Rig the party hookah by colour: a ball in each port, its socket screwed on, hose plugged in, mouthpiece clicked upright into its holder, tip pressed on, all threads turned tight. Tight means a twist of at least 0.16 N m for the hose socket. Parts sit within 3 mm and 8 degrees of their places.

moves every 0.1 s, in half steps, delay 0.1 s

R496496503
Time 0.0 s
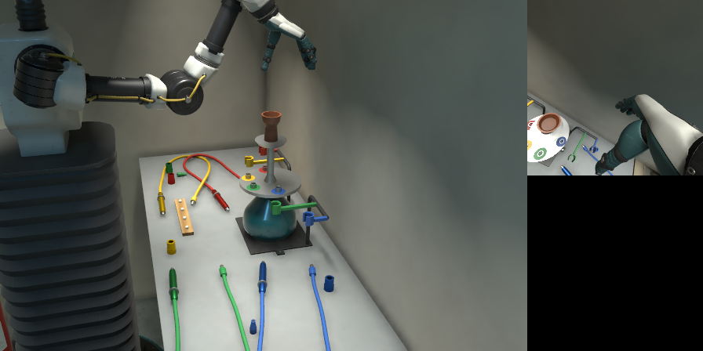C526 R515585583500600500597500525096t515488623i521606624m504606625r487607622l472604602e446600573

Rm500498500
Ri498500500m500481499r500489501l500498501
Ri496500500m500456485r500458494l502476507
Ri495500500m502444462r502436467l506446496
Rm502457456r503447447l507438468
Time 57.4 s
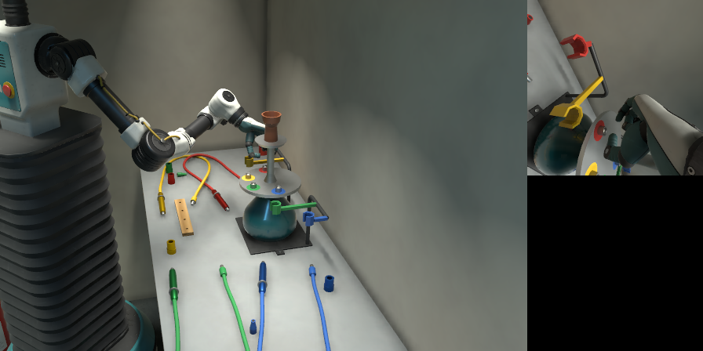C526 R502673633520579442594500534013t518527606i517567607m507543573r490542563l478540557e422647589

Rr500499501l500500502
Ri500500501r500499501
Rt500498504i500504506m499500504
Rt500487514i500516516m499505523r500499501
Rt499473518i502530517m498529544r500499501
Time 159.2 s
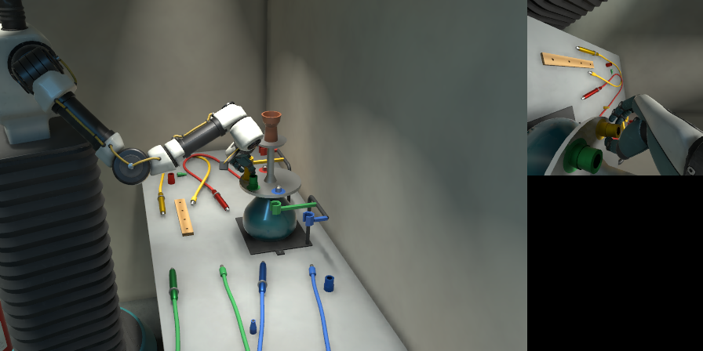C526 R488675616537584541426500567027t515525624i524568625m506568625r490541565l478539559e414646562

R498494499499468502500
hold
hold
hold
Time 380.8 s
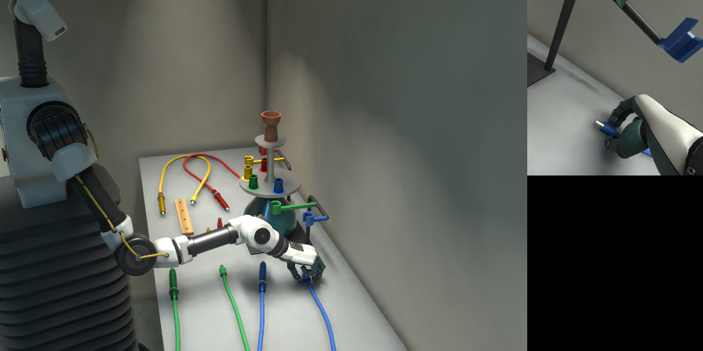C526 R531725548522598504596478515023t515527624i524566625m506565625r490540566l478539559e420687522

Rt500504500i500496500m500495500
R497498501t500504500i500496500m500495500
Rt500504500i500496500m500495500
Rt500501500i500500501m500499500
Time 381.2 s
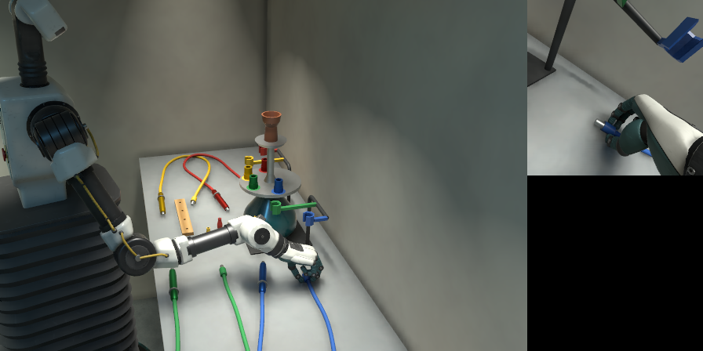C526 R531725548522598504596478515015t515531625i524562625m506560626r490540566l478539559e420687522

Rt501511497i499496499m500495498r500500499
Rt502521493i498491497m499491495r500500497l501500497
R497496501t503528488i498486494m499486492
R497482501t503528489i498485495m499485493r500500497
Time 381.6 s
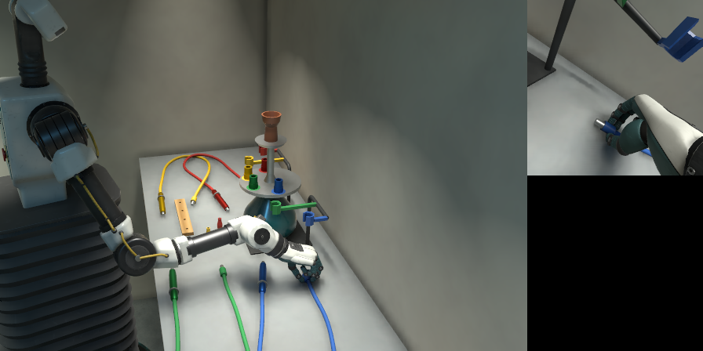C526 R531725548522598504596478515013t515533624i523561626m506559626r490540564l479539558e420687522

R496464498498500499500i498486495r500500497l501501498
R493444487493494496500l501501498
R490438477484486496500t504528489i497486495m499485493r500500497l500500498
R499446463473474495500t504528488r500500497l500500498
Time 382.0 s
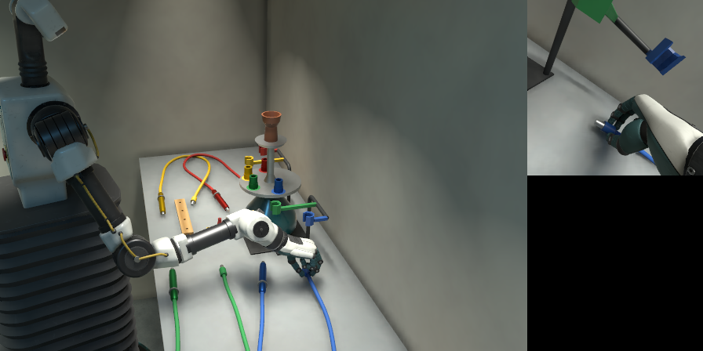C526 R530718546523597501596477519012t515533624i524561625m506559626r490540561l479540555e420687519

R509460457467466494500
R519462463466464492500i498485494m499484492r500501498l500501498
R524454472467462490500
R525448482468460488500
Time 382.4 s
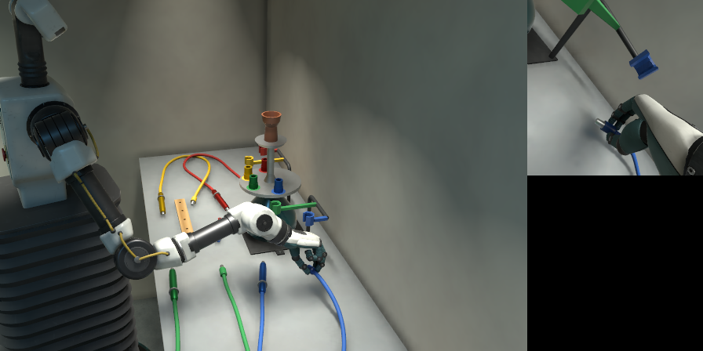C526 R533709537530594485587480546011t514534624i523561626m505559626r490540558l478541553e423683511

R526444484469460486500r500501498l500501499
R527442487470460484500
R524444492470458484500
R524442506475456483500r499502499l500500499
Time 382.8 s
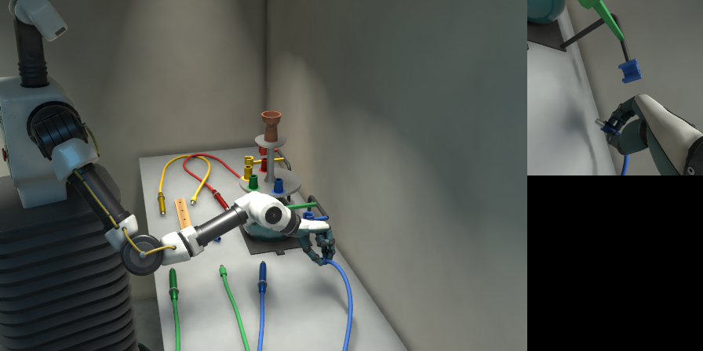C526 R540698534545586475568486572011t514534624i523561626m504558626r490541556l478542551e428678507

R524440519480454483500
R521438529483454480500
R517440536484456478500
R513440540487454477500
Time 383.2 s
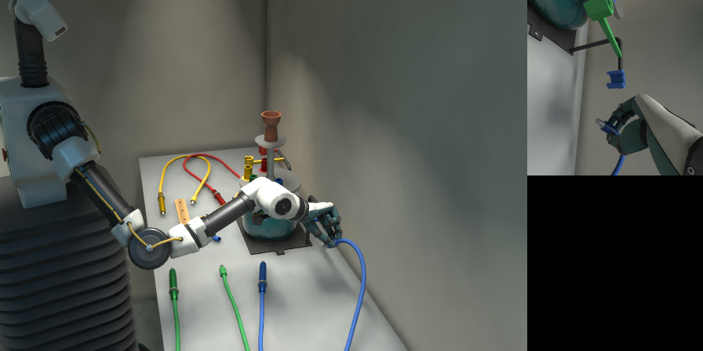C526 R546686538563575481539491592011t514534624i523561626m504558626r490543556l478542551e433672505

R508442545490454477500
R503446551492452476500
R497452555494452477500
R491452556497454476500
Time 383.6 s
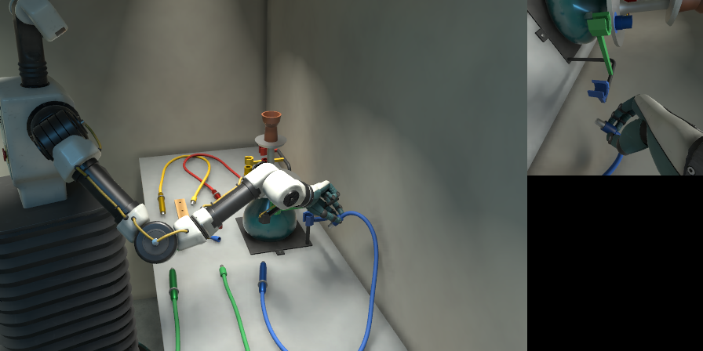C526 R548675549578562500505494600011t514534624i523561626m504558626r489543556l478542551e438668505

R486454558499454475500
R479456559502454474500
R472460560503454472500
R459476562506452476500
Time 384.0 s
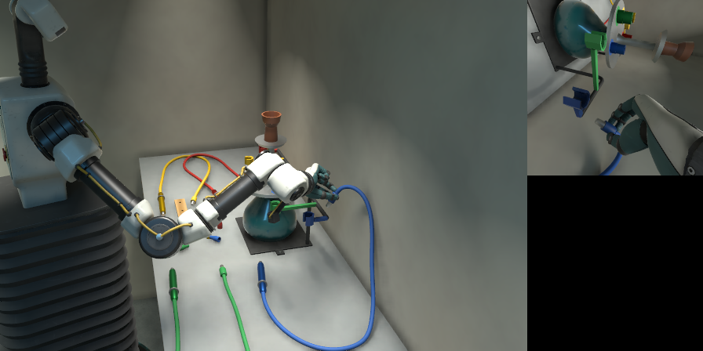C526 R546665562584547527471497596011t514534624i523561626m504558626r489543556l478542551e441665506

R448492566506450480500
R438500567508450484500
R432500566512450486500
R429496560515452483500
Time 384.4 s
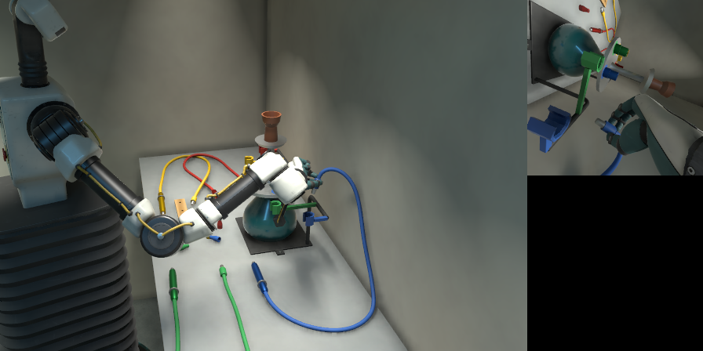C526 R534664577575533557440498580011t514534624i523561626m504558626r489543556l478542551e441665507

R427490555519454481500
R426482547522456480500
R430480540524460479500
R439492531523468482500
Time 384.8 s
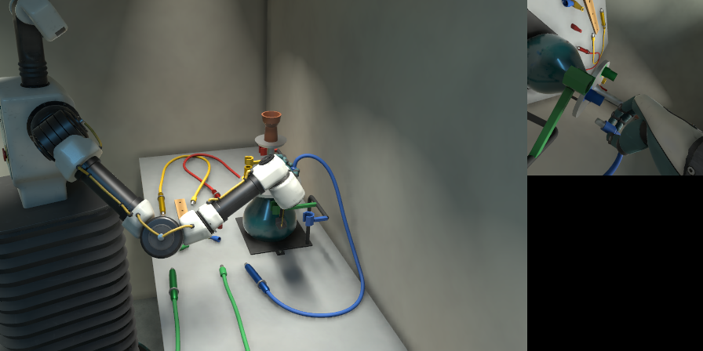C526 R519661588555514582417499556011t514534624i523562626m504558626r489543556l478542551e441666508

R453506521517476489500
R472508510509486496500
hold
hold
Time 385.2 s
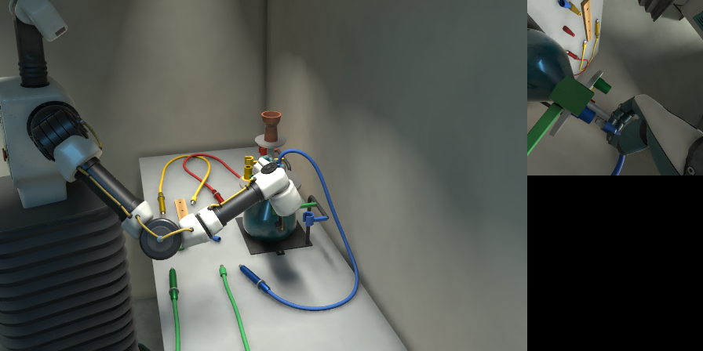C526 R511661592543501590410499543011t514534624i523562626m504558626r489543556l478542551e439668510

hold
R499502502499500502500
R501508503502500505500
R499512502
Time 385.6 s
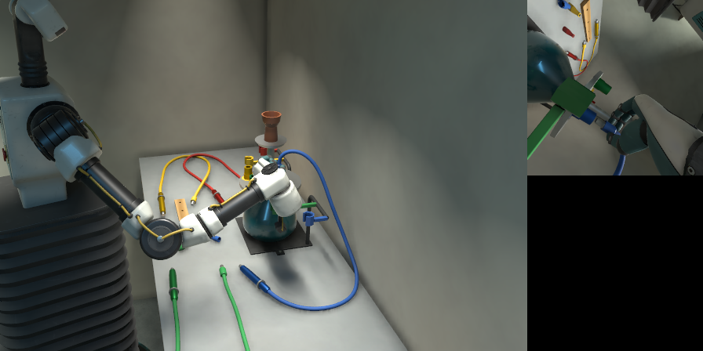C526 R511662592543502590410498543011t514534624i523562626m504558626r489543556l478542551e440668510

R497510501
R497506501
hold
hold
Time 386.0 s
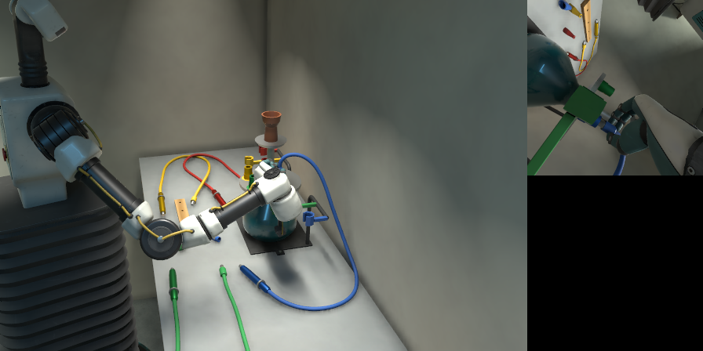C526 R511665592543502590410496543011t514534624i523562626m504558626r489543556l478542551e439669511

hold
R496506500t506538480i497478491m501479488
R496518500t507543475i497475489m501477486
R498522499m500476486
R501520498t507543474
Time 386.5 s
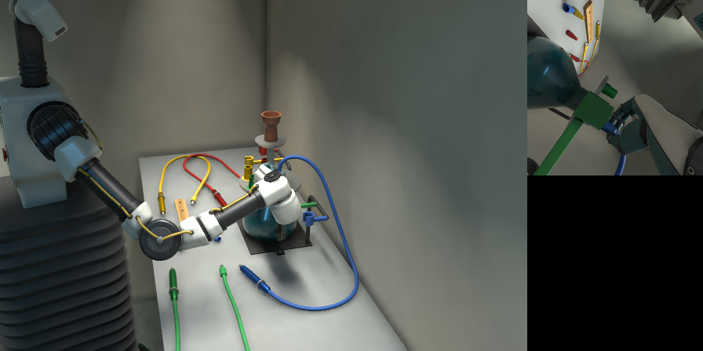C526 R511667592543502590410497543010t514535624i520561625m505558626r489543556l478542551e439670511

R501520498i501475489
R503528499t507543474
R506536497
R508544497t507544474i496474488m498474485
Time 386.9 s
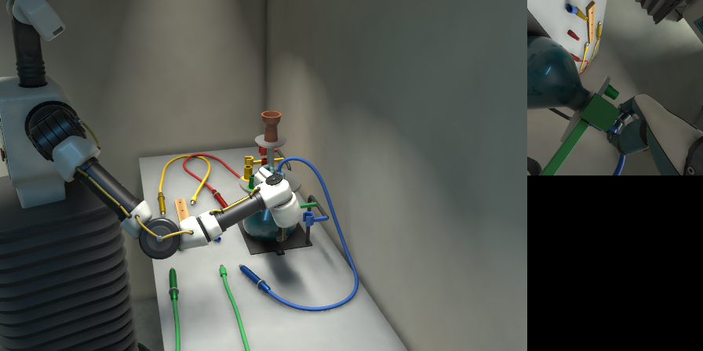C526 R511668592543499591410497542010t514535623i524561626m506559626r489543556l478542551e439670513

hold
R507544499
R504542500
R502540501
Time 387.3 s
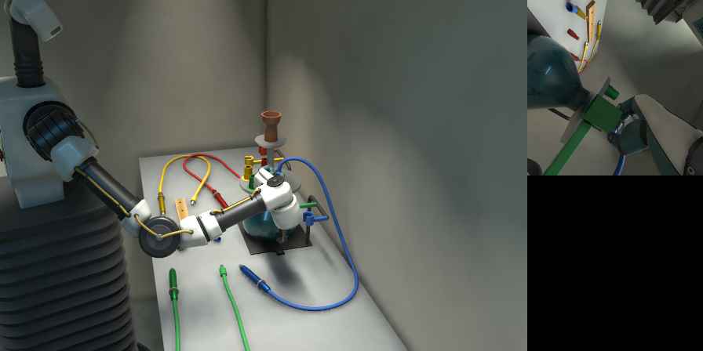C526 R511668592542498591409497542009t513535624i525560625m506559627r489543556l478542551e440670514

R502526501
R502510501
R501496503
R499486502
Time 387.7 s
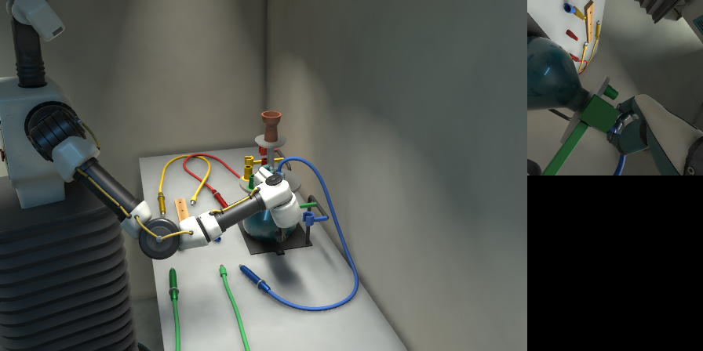C526 R511668592543500591410496542009t514535624i526560625m506558627r489543556l478542551e439670513

R499486502
R498486504t507545473m497474484
hold
hold
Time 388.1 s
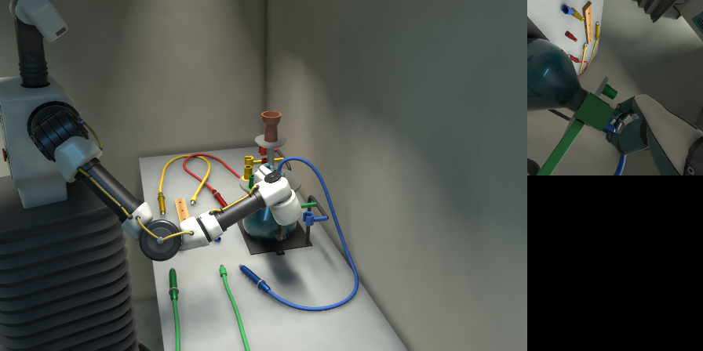C526 R511667592543502590410496543009t516535624i527560626m507558626r489543556l478542551e439670511

R498490504t505541477i493478490m497477486r500500501l500500501
Rt502522491i495490496m499491494r500499502l500500503
R498492504t499497499i499505499m499507498r500498505l501498507
R499492502t499487501i502510500m500513499r500498509l501498504
R493494492t499485501i501511500m499513499l501499503
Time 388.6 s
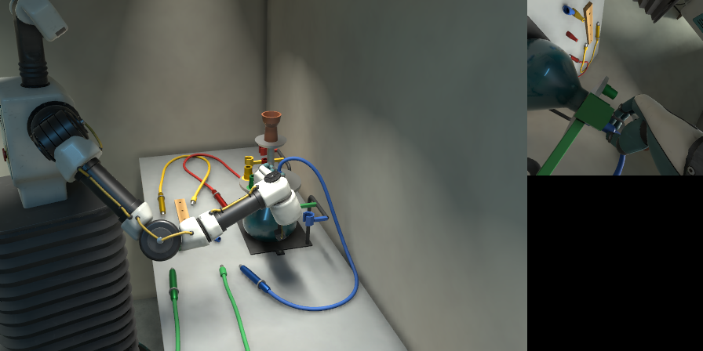C526 R511667592543502590410497543012t516535624i523562625m507560626r490542558l478541554e439670511

R483498476t499487501m500509500l500500502
R473498457496500503500t500496500i500503500m500502500
R465494446491500509500
R460486455478502520500t500502500i500499500l501500501
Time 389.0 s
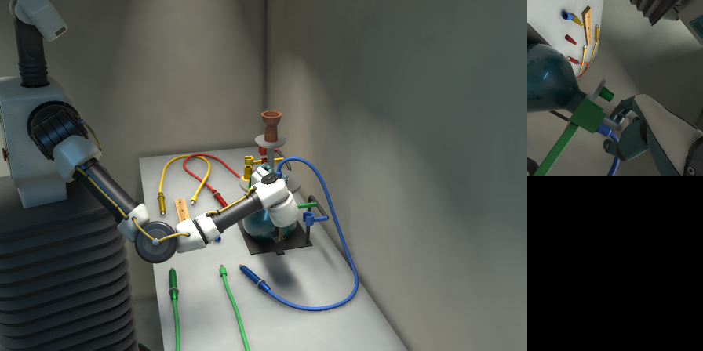C526 R508667587543503590410496543037t515521624i524573625m507572625r490541565l478540558e437669505

R457480471468504531500l501500501
R453476487464506535500
R450478492464510535500
R444482496466514536500l500499501
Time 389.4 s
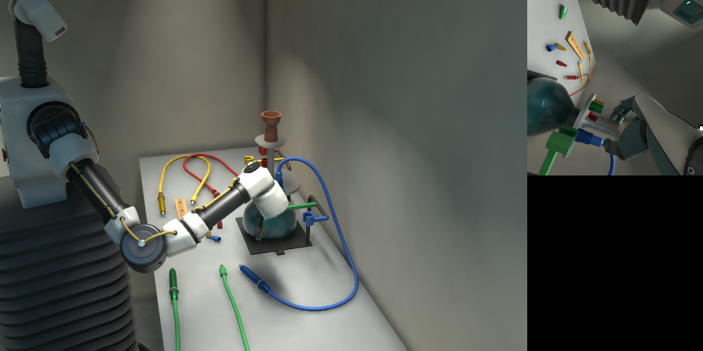C526 R500665580543529586413488547034t515522624i524572625m507571625r490541566l479540559e433662491

R438486497467516537500
R441498501468520535500
R450512501470522536500
R466530500471526535500
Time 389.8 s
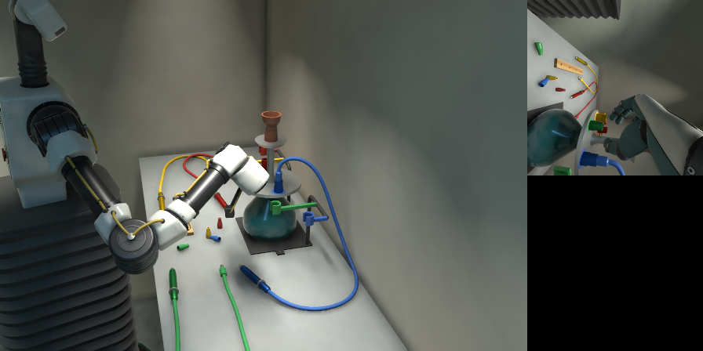C526 R488664578540559570423480561034t515522624i524572625m507571625r490541566l478539559e430655481

R480546499472530533500
R492560498477536531500
R500570496479538527500
R502568492482540527500
